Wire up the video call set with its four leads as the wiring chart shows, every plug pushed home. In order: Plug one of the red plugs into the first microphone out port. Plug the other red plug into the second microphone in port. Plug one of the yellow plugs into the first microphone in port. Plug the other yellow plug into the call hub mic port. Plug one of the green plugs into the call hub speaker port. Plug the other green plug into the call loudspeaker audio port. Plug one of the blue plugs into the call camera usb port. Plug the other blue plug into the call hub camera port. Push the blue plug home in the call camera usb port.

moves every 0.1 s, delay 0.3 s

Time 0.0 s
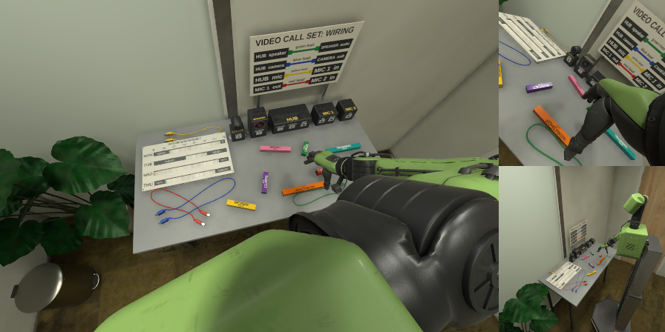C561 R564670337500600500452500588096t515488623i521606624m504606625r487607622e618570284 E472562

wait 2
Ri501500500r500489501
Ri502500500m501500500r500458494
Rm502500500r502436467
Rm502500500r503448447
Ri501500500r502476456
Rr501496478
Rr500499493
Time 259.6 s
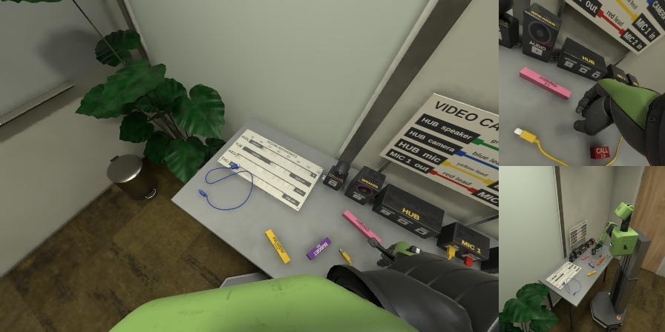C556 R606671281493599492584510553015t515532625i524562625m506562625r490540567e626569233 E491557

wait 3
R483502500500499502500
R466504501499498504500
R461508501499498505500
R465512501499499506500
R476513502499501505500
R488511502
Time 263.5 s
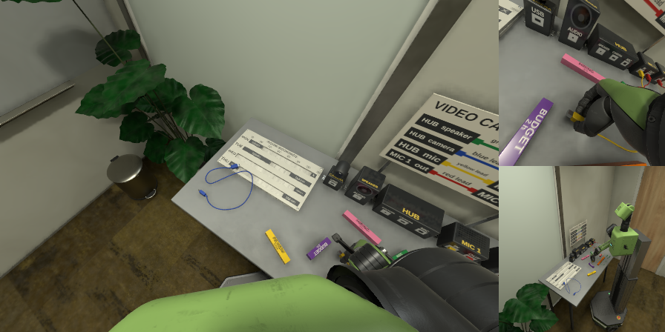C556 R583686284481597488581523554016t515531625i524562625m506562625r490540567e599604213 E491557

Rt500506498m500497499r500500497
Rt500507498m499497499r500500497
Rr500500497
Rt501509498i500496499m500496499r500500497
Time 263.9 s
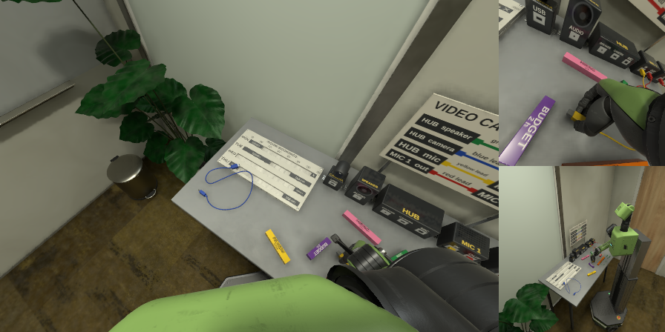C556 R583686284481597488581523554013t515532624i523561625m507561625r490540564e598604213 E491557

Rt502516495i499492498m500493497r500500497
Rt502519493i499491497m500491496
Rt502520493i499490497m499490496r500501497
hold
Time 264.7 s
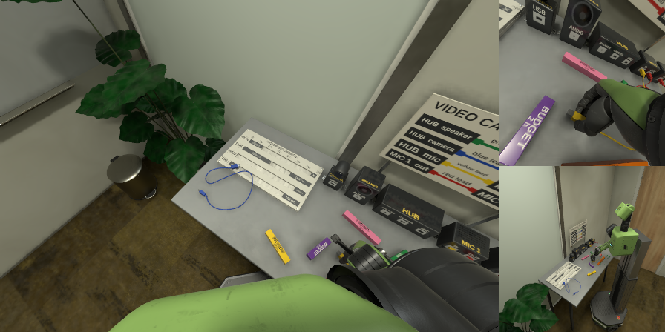C556 R583686284481597488581523554012t515533624i524560625m506560625r490541557e598604213 E491557

R500481500501500499500
R500484500501500499500
R499490500
R499495500
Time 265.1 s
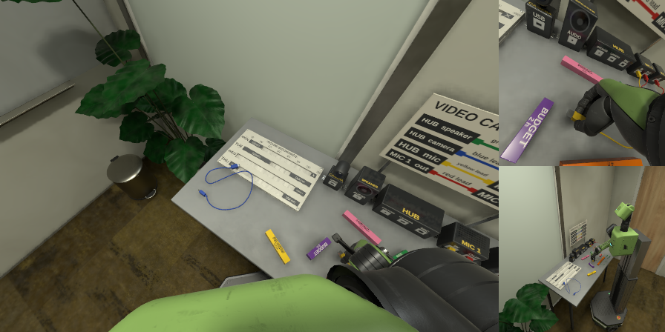C556 R583680284482598489581521554012t515533624i524560625m506560625r490542556e602601213 E491557

hold
hold
R502480496497494496500
R505461493495489491500
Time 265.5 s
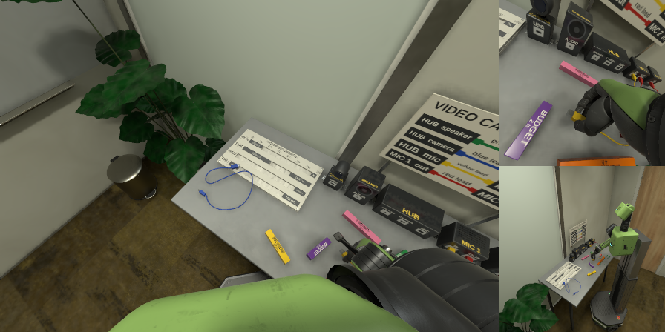C556 R582678284482598489582521554012t515533624i524560625m506560625r490542556e604599213 E491557

R507455491493489488500
R508459490492493487500
R507472493493502489500
R505485496494510491500
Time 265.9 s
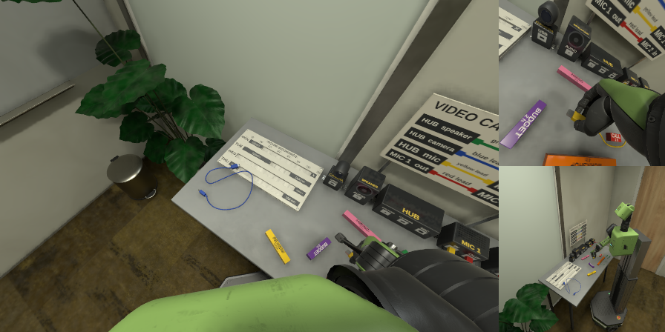C556 R585664281495598482577515562012t515533624i524560625m506560625r490542556e612591218 E491557

R503490497493512492500
R503491497492509493500
R504493499491500495500
R505496499490490497500
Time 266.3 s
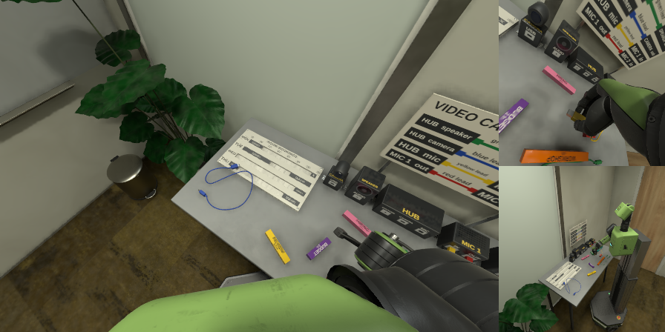C556 R588656278507596472584510553012t515533624i524560625m506560625r490542556e610596220 E491557

R505497499490485498500
R504497499489485498500
R503497499489485498500
R504497499490485498500
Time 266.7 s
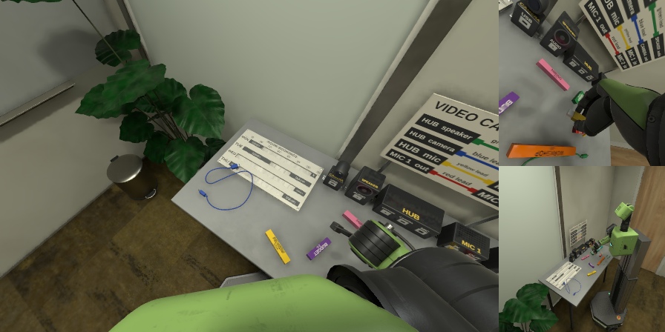C556 R590653277516590460579512560012t515533624i524560625m506560625r490542556e608599222 E491557

R504496498490485498500
R505497498489486498500
R505497497489486498500
R505496497489486498500
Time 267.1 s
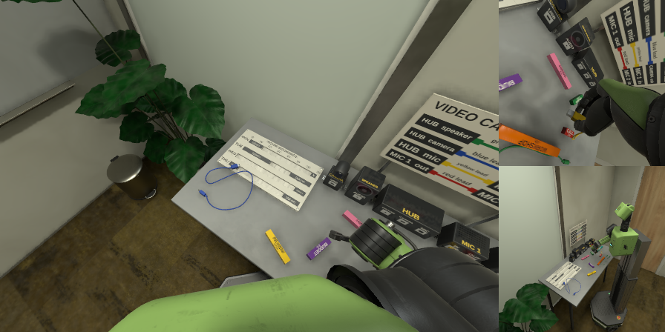C556 R592651276529583452564521574012t515533624i524560625m506560625r490542556e609598224 E491557

R506496497489485498500
R507496497489486497500
R509495496489487497500
R511494495489487496500
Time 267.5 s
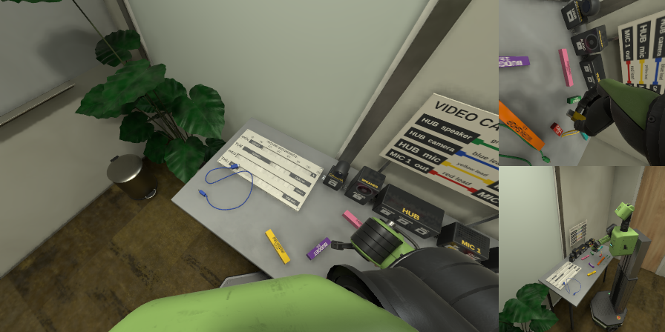C556 R595650275543573446548532582012t515533624i524560625m506560625r490542556e611597225 E491557

R516492496490488494500
R519489499494491492500t501519493i498490496r500501499
R517488506503499493500
R513489513511505495500
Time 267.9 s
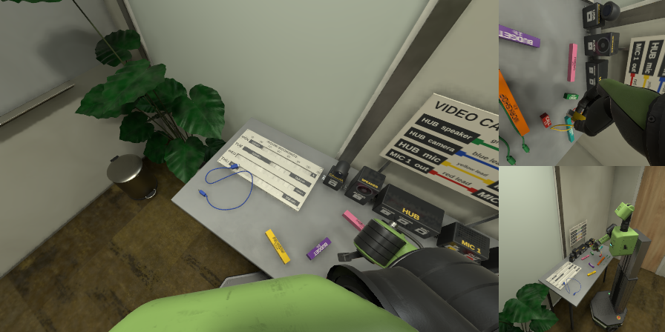C556 R601646273558560445535542584012t515533624i524560625m506560625r490542556e614592226 E491557

R509491515515508496500
R506492515516509498500
R504493514516509499500
R504494514516509499500
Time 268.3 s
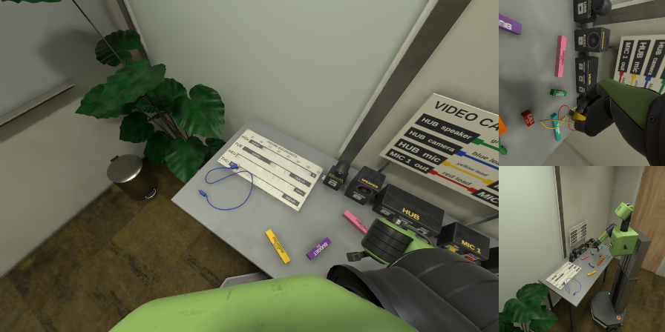C556 R607642278561562450541529586012t515533624i523560625m506560625r490543555e620584233 E491557

R504495513516509499500
R503495512516510500500
R502495511515510500500
R502495510515509501500
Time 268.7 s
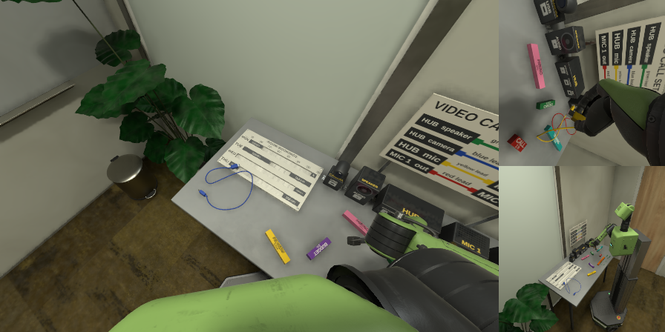C556 R609640284555572458553508584012t515533624i523560625m506560625r490543555e623580238 E491557

R502495510516509501500
R502495509516509501500
R502496510515509502500
R501497510514509502500
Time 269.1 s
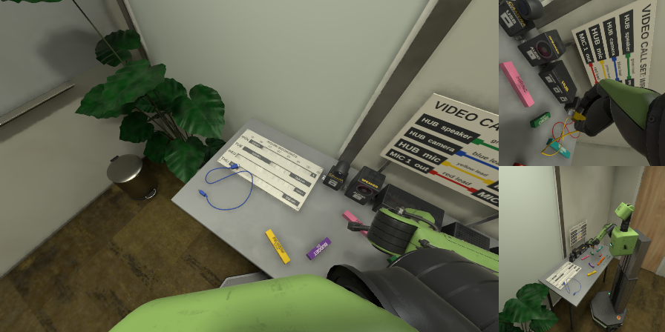C556 R609638289548582469565490575012t515533624i523560625m506560625r490543555e625577241 E491557

R502498508510507501500
R502499506505504500500
R501500503502502500500
R500500501t503519494
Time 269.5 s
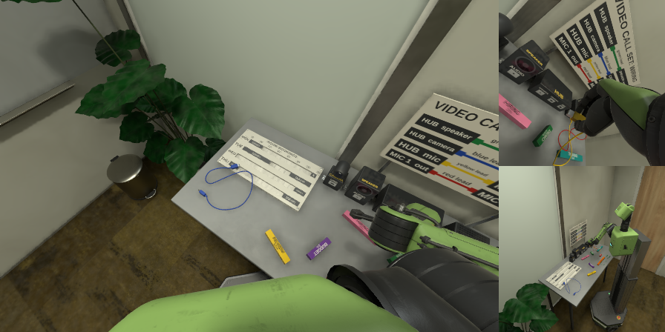C556 R610637293543588480574479564012t515533624i523560625m506560625r490543555e625576242 E491557

hold
hold
B500500499
B500500489
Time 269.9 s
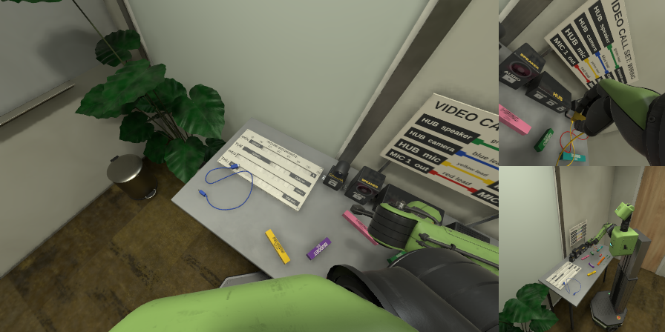C556 R610637294542589481576477561012t515533624i523560625m506560625r490543555e625577243 E491557

B500500472
R500500499 B500500454
B500500446
R500500498 B500500448
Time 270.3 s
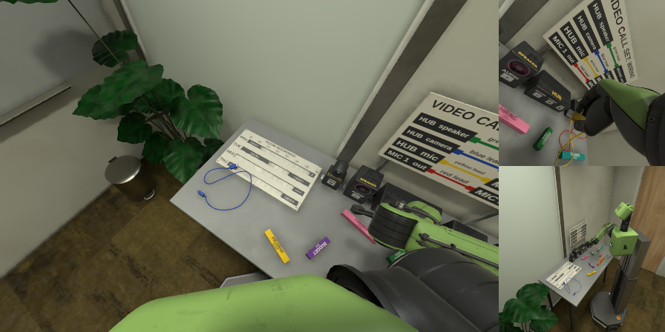C557 R610637294542589481575477562012t515533624i523560625m506559625r490543555e625577242 E491557

B500500461
B500500479
hold
R499499502
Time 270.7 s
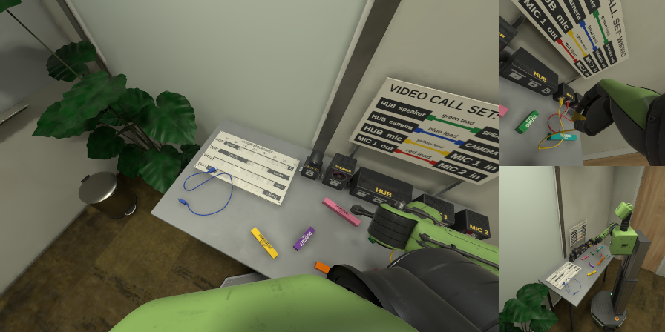C556 R610637294542589481576477561012t515533624i523560625m506559625r490543555e625577243 E491557

hold
hold
hold
R502513494501506503500
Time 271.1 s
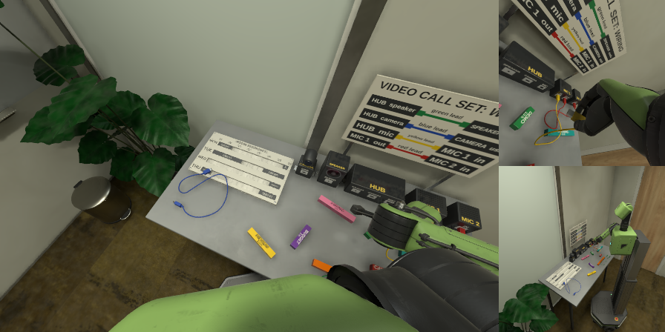C556 R610637294542589481575477562012t515533624i523560625m506559625r490543555e625577242 E491557

R504525490503513505500
R507527494506516505500
R508523500508516504500
R508521503508516503500
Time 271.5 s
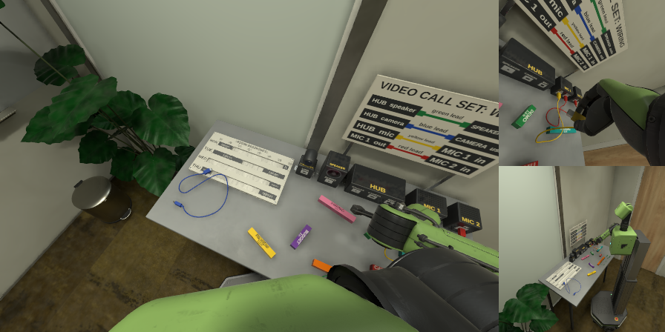C556 R611643292537590479582479554012t515533624i523560625m506559625r490543555e623582238 E491557

R507519504507516502500
R507518504507516501500
R507517504507517501500
R507517504507517500500
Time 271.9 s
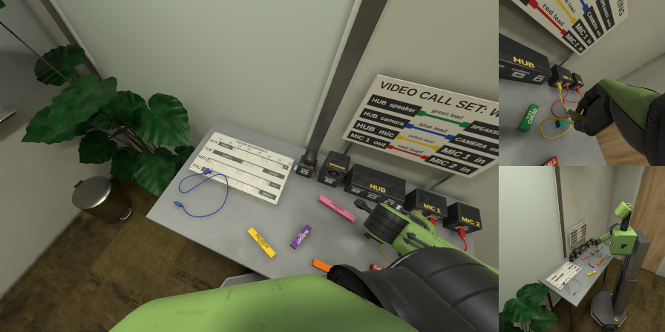C556 R613651293529594481592479533012t515533624i523560625m506559625r490543555e618589235 E491557

R507517505507516500500
R506517506507516500500
R505517508507517500500
R505517510507517500500
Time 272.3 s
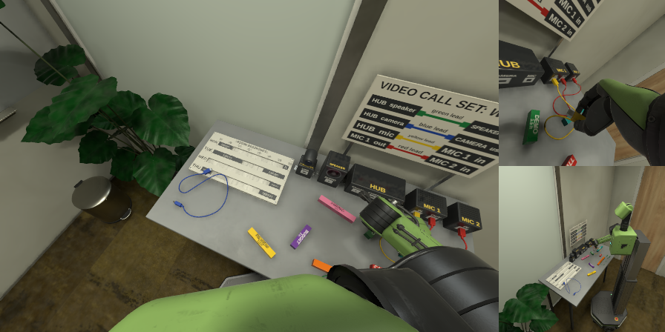C556 R617660295522596485598478503012t515533624i523560625m506559625r490543555e611601236 E491557

R506519513507516500500t501519493
R507523517509515501500
R508526520510514502500
R506520516507508502500
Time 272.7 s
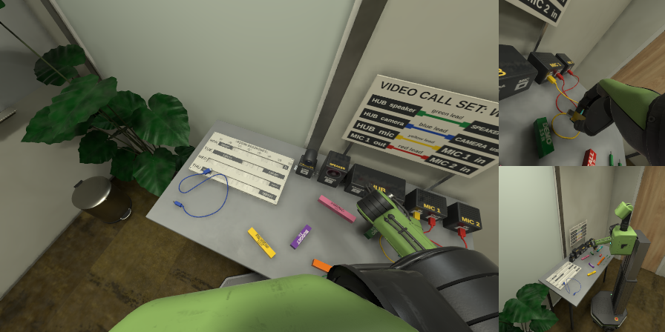C556 R619669300518598490595480476012t515533624i523560625m506559625r490543555e604609241 E491557

R503511510504503501500
R501504504
R500501502501500500500
hold
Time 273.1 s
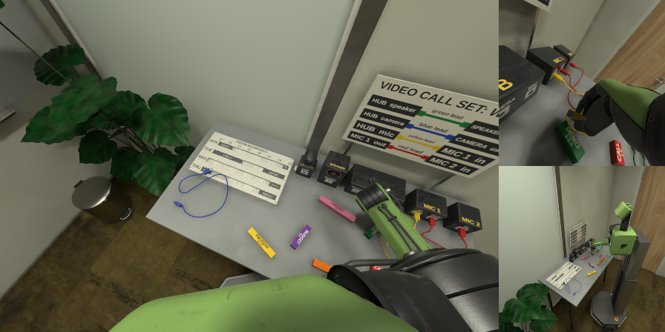C556 R621677307515599498591485461012t515533624i523560625m506559625r490543555e599614246 E491557

hold
R500499500
hold
hold
hold
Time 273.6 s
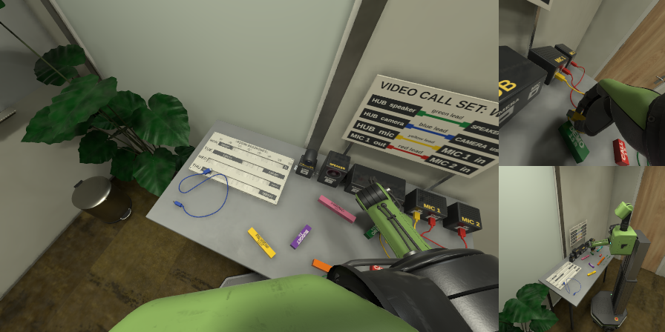C556 R621678307515599499591486461012t515533624i523560625m506559625r490543555e599614247 E491557

hold
R509502518502502500500
R518503535503504501500
R517502536502503502500
R512502527501501502500
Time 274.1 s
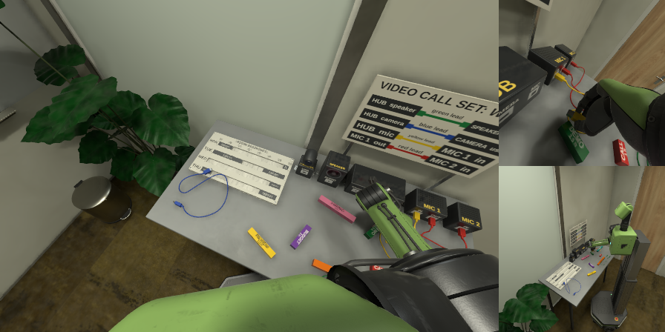C556 R623678310515599500591486460012t515533624i523560625m506559625r490543555e598614250 E491557

R508501516
R505499509501500501500
hold
hold
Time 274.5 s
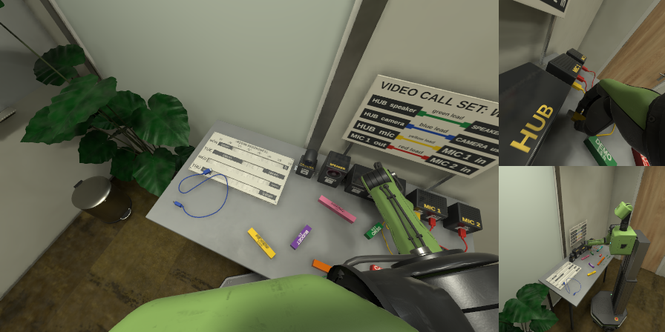C557 R628679322512599501590490457012t515533624i523560625m506559625r490543555e596615261 E491557

hold
hold
hold
hold
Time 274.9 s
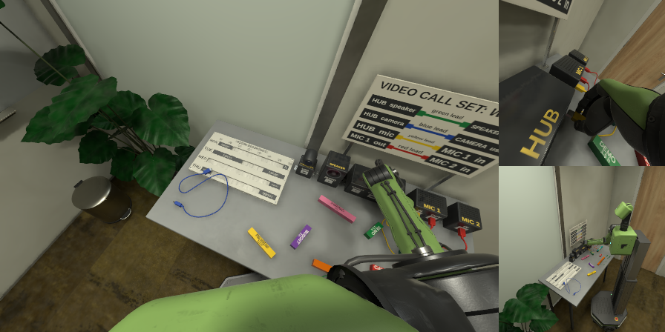C556 R629679323512599501590490457012t515533624i523560625m506559625r490543555e596615262 E491557

hold
R501500502t503523491i498488495m500488494
R502500503t503524491
R502500504i498487496
R501500504
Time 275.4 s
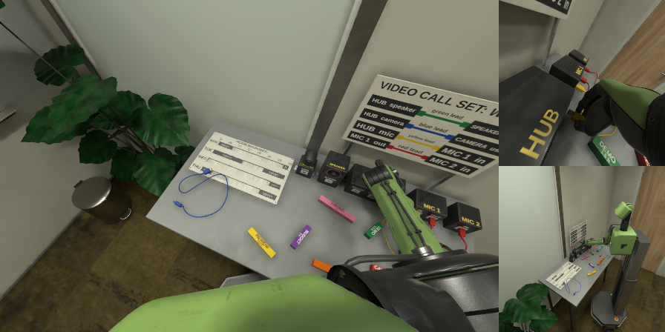C556 R629679324512599501590490457012t515533624i523559625m506559625r490543555e596615262 E491557

R501500503
R501500502500500500500
R501500501
R502501500
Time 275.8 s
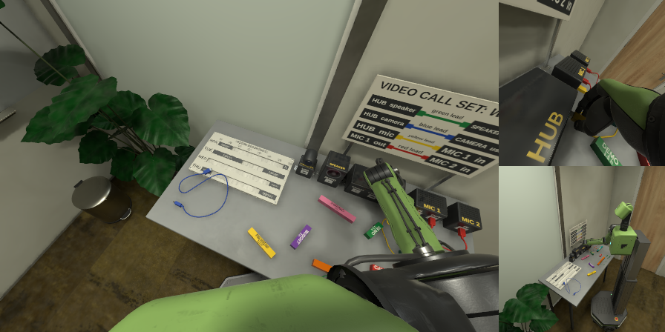C556 R630679325511599501590491457011t515533624i524559625m507559625r490543555e596615264 E491557

R502499500
R501497501
R499498501t505525490
R497499502
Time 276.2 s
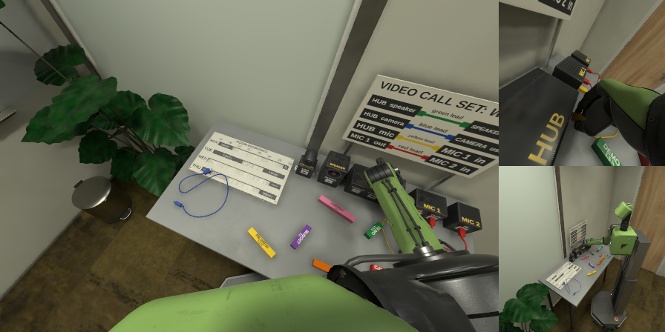C556 R631679326511599501590490457011t514533624i524558625m507559625r490543555e596614264 E491557

R498501502
R500502502
hold
R501500502
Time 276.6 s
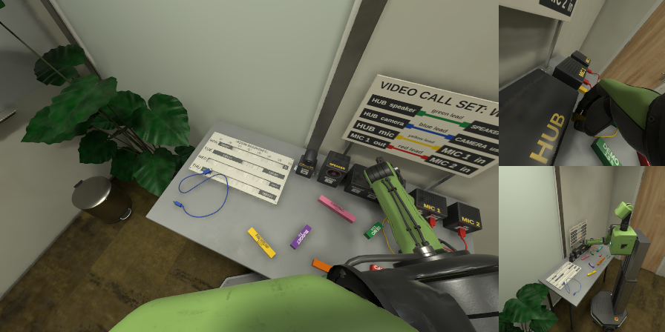C556 R630679326511599501590491457011t515533624i524559625m507559624r490543555e595614264 E491557

hold
hold
R501499503
R501499504500499500500
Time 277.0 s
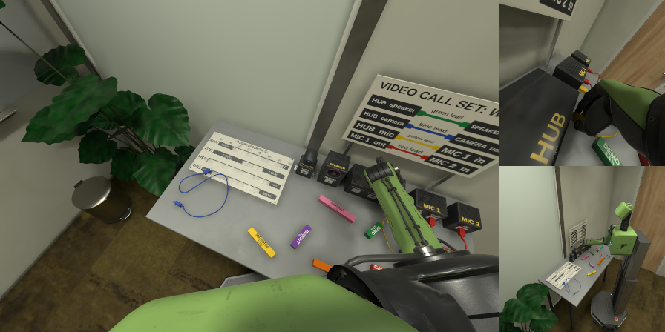C556 R630679326511599501590491457011t515533624i524559625m507559624r490543555e595614265 E491557

R502500504
R503501504501500500500
R502500505
hold
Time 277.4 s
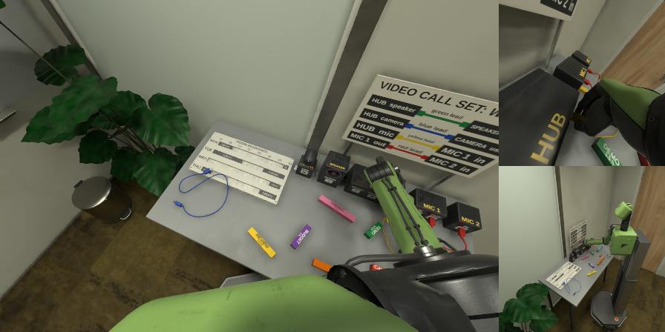C556 R630679326510599501590491458011t514533624i523559625m507559624r490543555e596614265 E491557

hold
R500500499t507525490i498488494
R498500494500499499500
R499501493
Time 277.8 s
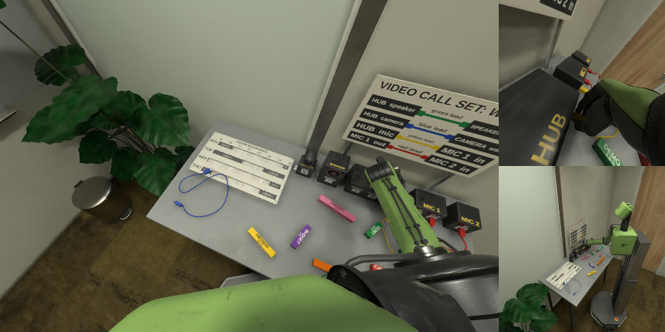C556 R631679327510599501590491457011t514533624i523559625m507559624r490543555e595614266 E491557

hold
R500500499t503524490
R501500501
R501501502
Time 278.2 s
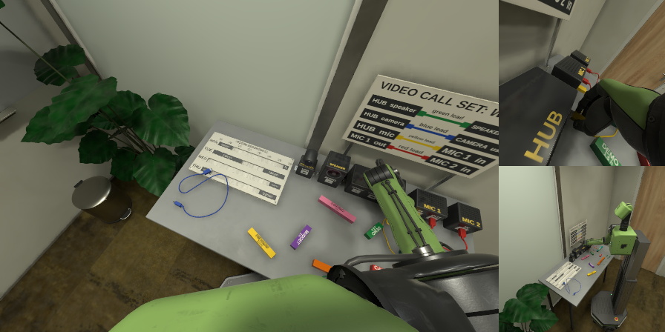C556 R630679324512599501590490458011t517533624i524560624m507559624r490543555e596615262 E491557

R501500503
R501500503
R501500503t502524490m499490495
R501500503
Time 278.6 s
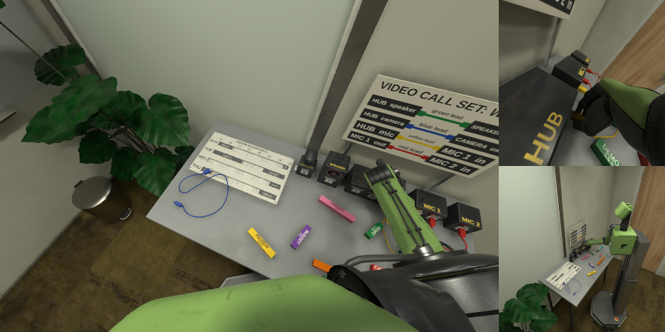C556 R630679325511599501590490458011t517533624i523560624m507558624r490543555e596614263 E491557

R502501503
R502500503
R501497503
R500497504
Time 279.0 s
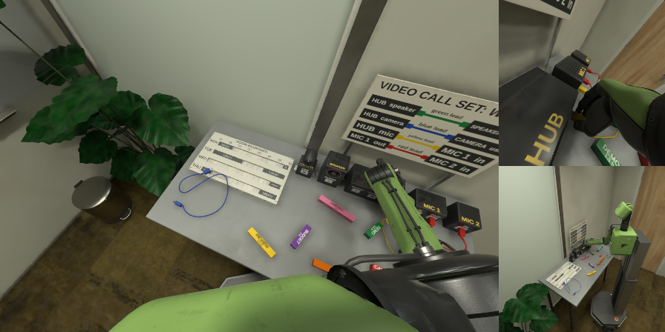C556 R631680325511599501590490458011t516533624i523559624m507559624r490543555e596614264 E491557

R498499505501500500500
R499501505501500501500
R500502505
R502500505
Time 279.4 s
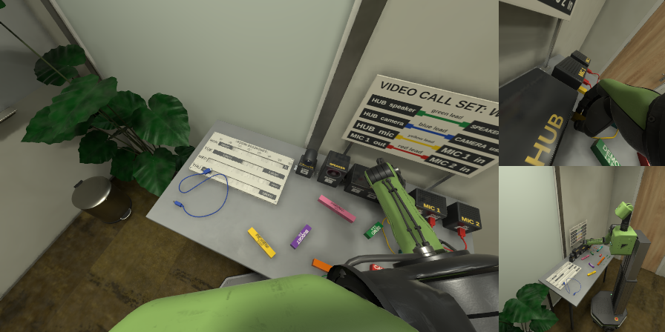C556 R631679326511599501590491457011t516533624i523559624m507558624r490543555e596614265 E491557

hold
R502499505
hold
hold
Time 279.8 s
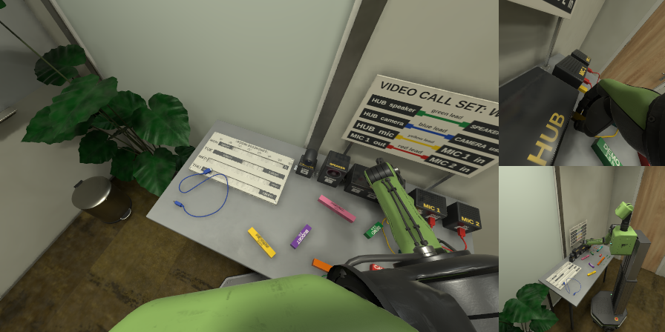C556 R631679326511599501590491457011t515533624i523559624m507558624r490543555e596615265 E491557

R500499500501500499500
R499500496
R497499497
R494497499
R496497500
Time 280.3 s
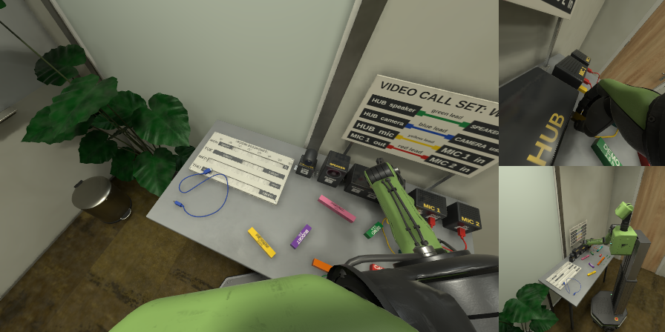C556 R631679325511599502590491457011t516532624i523559624m507558624r490543555e596615263 E491557

R499499501
R502500503
R502500504
R501500503
